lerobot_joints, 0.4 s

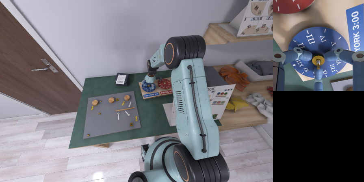R joints -2 46 91 0 38 -135, 545 18 48, 0 1 -100, -72 70 1, 30, tips 0 -23 133, 20 11 132, -20 11 132. Torso joints 313. Base. Head -7 56. Camera 40 201 733, 56 -7 -83, -13 -99 0
{"j1.pos": -1.7, "j2.pos": 45.9, "j3.pos": 91.2, "j4.pos": 0.4, "j5.pos": 38.3, "j6.pos": -134.6, "grip.pos": 21, "thumb_x.pos": 0.0, "thumb_y.pos": -23.1, "thumb_z.pos": 132.8, "index_x.pos": 19.9, "index_y.pos": 11.1, "index_z.pos": 132.2, "middle_x.pos": -20.0, "middle_y.pos": 11.2, "middle_z.pos": 132.3, "t1.pos": 312.8, "forward.pos": 0.0, "left.pos": 0.0, "turn_left.pos": 0.0, "pan.pos": -7.3, "tilt.pos": 55.7}

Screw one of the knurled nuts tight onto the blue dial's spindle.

{"j1.pos": -1.7, "j2.pos": 45.8, "j3.pos": 91.5, "j4.pos": 0.4, "j5.pos": 37.7, "j6.pos": -134.5, "grip.pos": 19, "thumb_x.pos": 0.0, "thumb_y.pos": -20.5, "thumb_z.pos": 132.8, "index_x.pos": 18.0, "index_y.pos": 10.1, "index_z.pos": 132.2, "middle_x.pos": -18.1, "middle_y.pos": 10.2, "middle_z.pos": 132.3, "t1.pos": 312.8, "forward.pos": 0.0, "left.pos": 0.0, "turn_left.pos": 0.0, "pan.pos": -7.4, "tilt.pos": 55.7}
